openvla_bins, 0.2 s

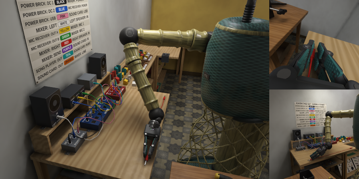R 64 314 981, -26 74 -62, -96 -14 23, 12. Base. Camera 762, 2 -89 -46

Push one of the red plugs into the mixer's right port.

127 114 123 128 128 128 1 128 128 128
